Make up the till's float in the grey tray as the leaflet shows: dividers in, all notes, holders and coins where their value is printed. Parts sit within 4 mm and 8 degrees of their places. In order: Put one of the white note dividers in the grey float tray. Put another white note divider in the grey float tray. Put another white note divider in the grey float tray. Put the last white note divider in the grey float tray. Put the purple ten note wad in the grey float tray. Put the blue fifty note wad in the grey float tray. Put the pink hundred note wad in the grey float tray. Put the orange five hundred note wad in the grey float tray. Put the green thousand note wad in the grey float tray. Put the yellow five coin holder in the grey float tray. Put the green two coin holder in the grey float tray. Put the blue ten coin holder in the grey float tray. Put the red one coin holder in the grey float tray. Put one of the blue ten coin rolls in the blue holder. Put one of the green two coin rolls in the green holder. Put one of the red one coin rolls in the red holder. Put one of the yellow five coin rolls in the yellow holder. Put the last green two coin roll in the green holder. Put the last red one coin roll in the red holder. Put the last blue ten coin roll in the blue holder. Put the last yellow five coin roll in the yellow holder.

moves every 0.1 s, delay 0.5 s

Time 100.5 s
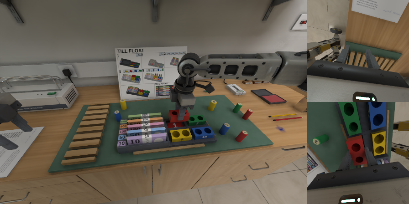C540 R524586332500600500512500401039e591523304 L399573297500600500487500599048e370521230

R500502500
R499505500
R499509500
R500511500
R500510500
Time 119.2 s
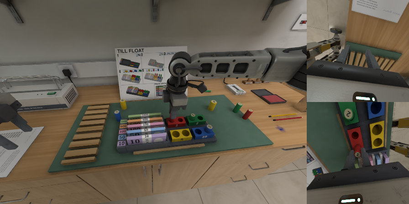C540 R518585331500600500512500401020e586522307 L399573297500600500487500599048e370521230

hold
hold
R500498500
R500494500
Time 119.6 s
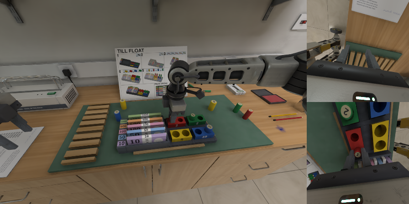C540 R518591331500600500512500401030e585524307 L399573297500600500487500599048e370521230

R501484501
R504476502
R514478507
R526484513500500500517
R537489518
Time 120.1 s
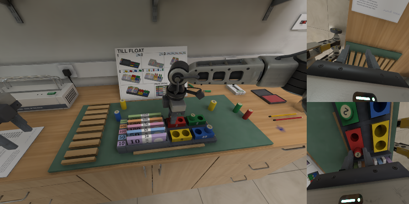C540 R518591331500600500512500401029e585524307 L399573297500600500487500599048e370521230

R543492521
R545495522e523499484
R546497523e519500486
R546499523e516500487
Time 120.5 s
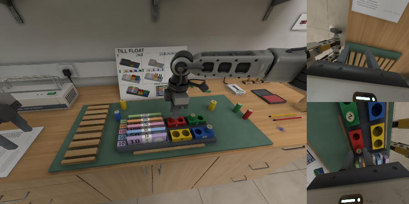C540 R521583333500600500512500401029e588521306 L399573297500600500487500599048e370521230

R546501522
R545502522
R545503522
R543506522
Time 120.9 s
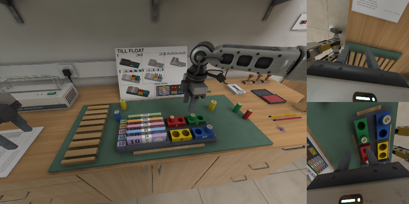C540 R538579341500600500512500401046e597521300 L399573297500600500487500599048e370521230

R539508520
R529513514
R518516508
R508511504
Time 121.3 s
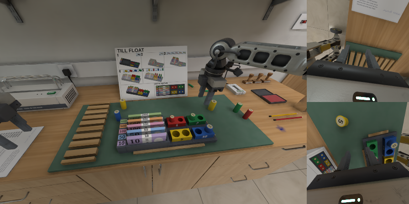C540 R558579351500600500512500401046e603521295 L399572297500600500487500599048e370521230

hold
hold
hold
R500508500
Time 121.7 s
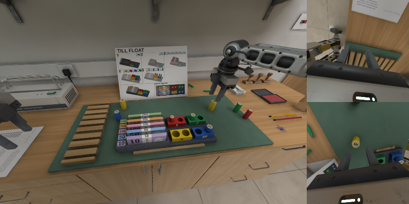C540 R574582359500600500512500401046e605524294 L399572297500600500487500599048e370521230

R500516500
R500519500
R500517500
R500510500
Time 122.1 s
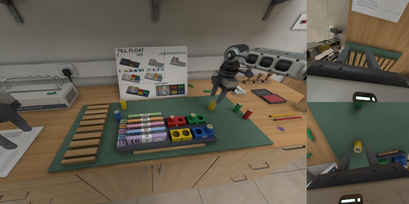C540 R576585360500600500512500401046e605525294 L399572297500600500487500599048e370521230

hold
hold
R500500500500500500460
R500500500500500500460
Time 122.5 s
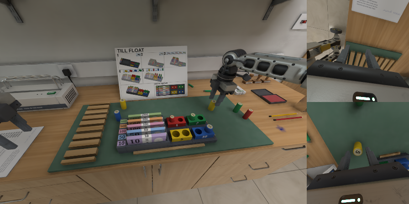C540 R576590360500600500512500401046e605527294 L399572297500600500487500599048e370521230

R500500500500500500460
R500500500
R500498500
R497486498
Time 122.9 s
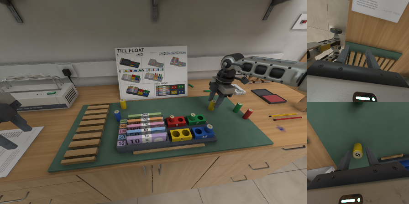C540 R576593360500600500512500401046e605528295 L399572297500600500487500599048e370521230

R493473494
R484468484
R475470475e506486493
R468475469e506486492
R464481466
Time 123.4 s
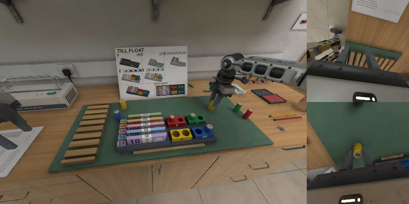C540 R576593360500600500512500401027e605528294 L399572297500600500487500599048e370521230

R462487463
R462490463
R462493463
R461495463
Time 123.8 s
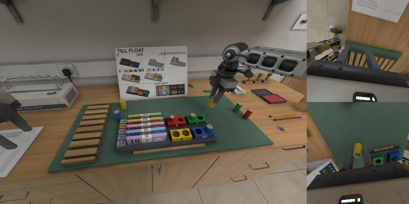C540 R569581354500600501512500401027e607524292 L399572297500600500487500599048e370521230

R461499463
R463502464
R468506469e488495511
R474509475
